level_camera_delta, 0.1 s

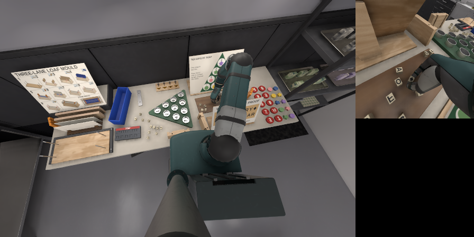R 325 864 503, 40 91 -13, -75 24 -62, 6, tips 15 32 124, 15 62 126, 6 43 73. Base. Head -3 68. Camera 893, 0 93 37, 100 0 0

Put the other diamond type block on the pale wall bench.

R500495500500500500494t501510497i502490496m500500497 B500500500
